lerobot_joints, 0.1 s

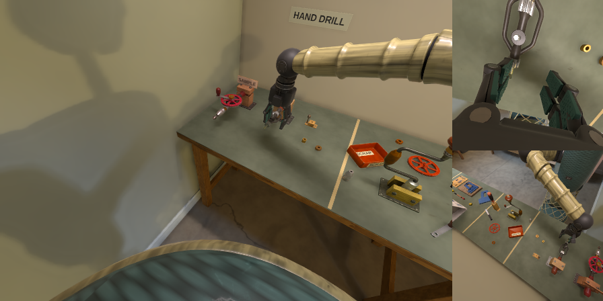R joints 113 8 63 85 -64 -69 -107, 769 152 901, 1 2 -100, -11 -99 -2, 60. Torso joints 541. Base. Camera 121 38 1389, 60 32 -73, 47 -88 0
{"j1.pos": 113.0, "j2.pos": 8.0, "j3.pos": 63.2, "j4.pos": 84.8, "j5.pos": -64.1, "j6.pos": -69.4, "j7.pos": -106.8, "grip.pos": 53, "t1.pos": 540.5, "forward.pos": 0.0, "left.pos": 0.0, "turn_left.pos": 0.0}

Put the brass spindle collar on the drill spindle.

{"j1.pos": 112.5, "j2.pos": 11.9, "j3.pos": 62.4, "j4.pos": 85.6, "j5.pos": -64.4, "j6.pos": -69.3, "j7.pos": -109.8, "grip.pos": 53, "t1.pos": 540.7, "forward.pos": 0.0, "left.pos": 0.0, "turn_left.pos": 0.0}
